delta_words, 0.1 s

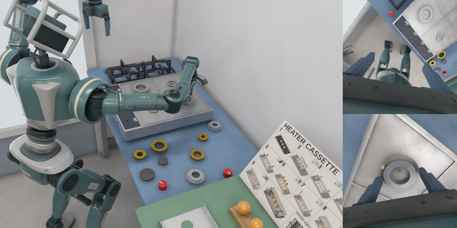R 137 949 1330, -1 100 1, -36 0 -93, 85. L -305 604 1351, 0 100 0, 85 0 -53, 110. Base. Camera 1066, 3 62 78, 100 -6 0

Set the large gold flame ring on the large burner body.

R right 2 up 22 near 12 L right 0
